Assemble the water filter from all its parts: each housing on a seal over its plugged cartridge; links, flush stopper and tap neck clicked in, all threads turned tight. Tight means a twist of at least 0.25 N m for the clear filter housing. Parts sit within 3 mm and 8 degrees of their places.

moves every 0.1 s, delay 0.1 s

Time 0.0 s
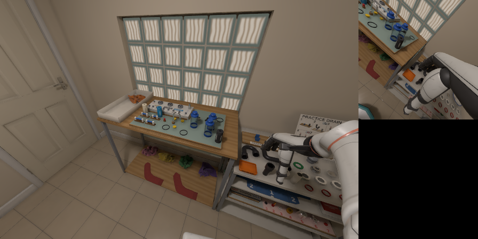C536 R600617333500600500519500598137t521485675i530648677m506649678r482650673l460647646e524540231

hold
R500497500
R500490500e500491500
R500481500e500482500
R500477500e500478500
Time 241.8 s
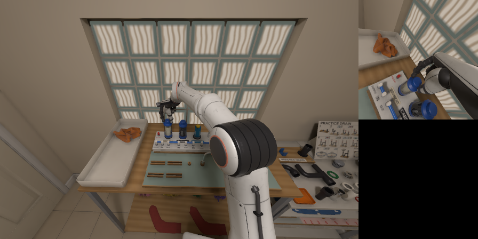C536 R480623419499600502452498588002t500552676i541585677m509563598r486559588l469557580e531550293

Rt509503500i495497499
Rt510503499i493497498
Rt512502499i492498498
Rt514503498i491497498
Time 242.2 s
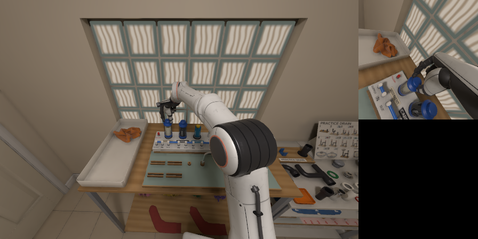C536 R480623419499600502452498588006t503548677i538588678m509563598r486559588l469557580e531550293

Rt515505498i491496498
Rt514506498i491494498
Rt512508498i493493498
Rt507500500i495501500
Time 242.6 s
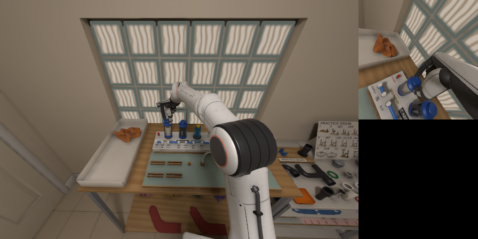C536 R480624419499600502452498588016t515542677i526594678m509563598r486559588l469557580e531550293

Rt504498500i498503500
Rt502496500i499504500
Rt498497500i503503500
Rt489500500i511500500
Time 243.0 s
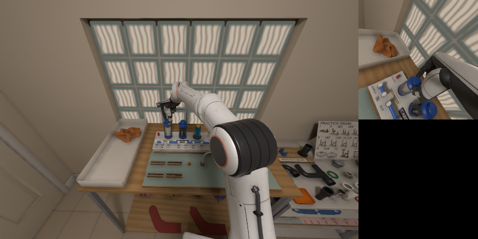C536 R480623419499600502452498588020t521539677i522598678m509563598r486559588l469557580e531549293

Rt481506500i518495500
Rt479510500i518490500
Rt487511499i511490499
Rt498510499i503490499
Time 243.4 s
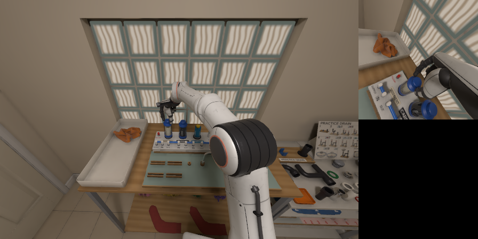C536 R480623419499600502452498588016t502542677i539594678m509563598r486559588l469557580e531550293

Rt506510499i496490498
Rt508509499i494491498
Rt508505500i495495499
R501499499t509504500i495496499
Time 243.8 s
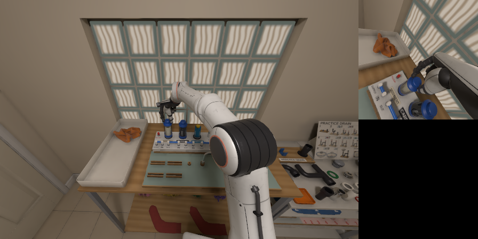C536 R480624419499600502452498588003t499551676i541585678m509563598r486559588l469557580e531550293

Rt510503500i494497499
Rt512503499i492497498
Rt514504499i491497498
Rt515505498i491496498
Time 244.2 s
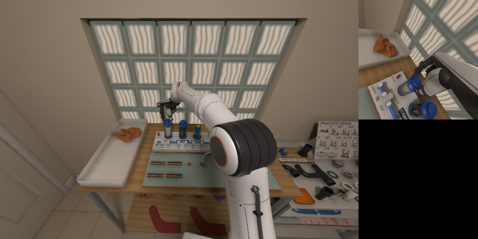C536 R480623419499600502452498588008t502547677i537589678m509563598r486559588l469557580e531550293

Rt514506498i491495498
Rt513508498i492493498
hold
Rt505499500i497502500
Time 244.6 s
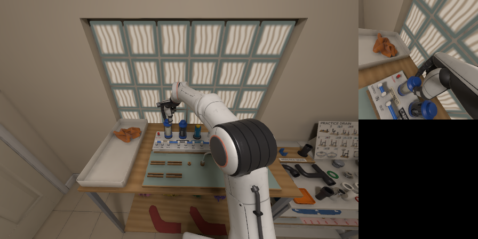C536 R480624419499600502452498588016t515542677i526594678m509563598r486559588l469557580e531550293

Rt502496499i499504500
Rt500496499i500504499
Rt493498499i507502499
Rt484503500i515497500
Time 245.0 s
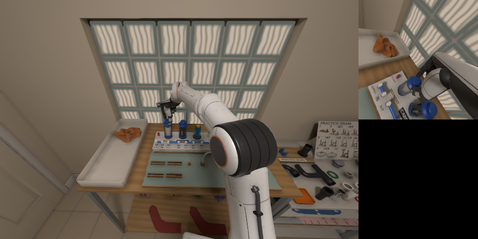C536 R480624419499600502452498588021t520538676i522598678m509563598r486559588l469557580e531549293

Rt480509500i520492500
Rt484511500i516489500
Rt493510500i506490500
Rt502510500i498491499
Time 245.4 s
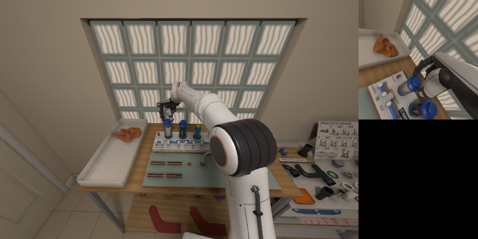C536 R480624419499600502452498588012t500545676i542592678m509563598r486559588l469557580e531550293

Rt507510499i494491498
Rt508506500
Rt508505500i495495499
Rt510503500i495496499
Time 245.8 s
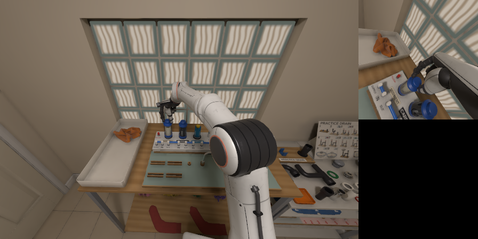C536 R480624419499600502452498588003t500551676i541586678m509563598r486559588l469557580e531550293

Rt512503499i493497498
Rt513503499i491497498
Rt514504498i490497497
R501499498t514505498i490495498
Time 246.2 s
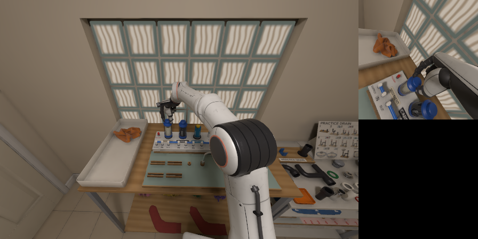C536 R480624419499600502452498588010t505546677i535590678m509563598r486559588l469557580e531550293

Rt514507498i491494498
Rt512508498
Rt506500500i496500500
Rt503497500i498503500
